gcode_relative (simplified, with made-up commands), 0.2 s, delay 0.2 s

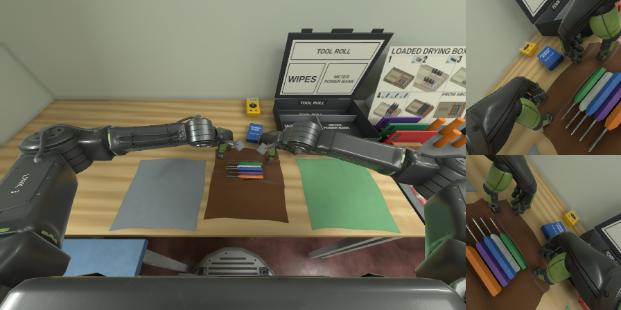R 478 -123 15, 1 0 -100, 93 36 1, 28, tips 15 26 124, 21 68 125, 4 69 125, -13 69 122, -28 71 109. L 491 29 15, 1 -1 -100, -93 38 -1, 30, tips 15 -24 124, 21 -69 125, 4 -70 125, -13 -69 122, -28 -71 109. Base. Head 0 52. Camera 97 0 504, 61 0 -79, 0 -100 0

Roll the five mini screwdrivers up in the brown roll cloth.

T1 G91 G1 X0.0 Y0.0 Z0.0 A0.0 B0.0 C0.0 S5.9
T1 M100 (thumb) 1.9 14.5 -4.2
T1 M100 (index) 0.0 -7.2 -1.2
T1 M100 (middle) -0.5 -3.7 -0.2
T2 G91 G1 X0.0 Y0.0 Z0.0 A0.0 B0.0 C0.0 S0.0
T2 M100 (thumb) 0.8 -7.5 -3.2
T2 M100 (index) -0.9 5.0 -1.6
T2 M100 (middle) 0.0 3.3 -1.2
T2 M100 (ring) 0.0 1.5 0.0
T2 M100 (little) -0.1 2.6 0.0
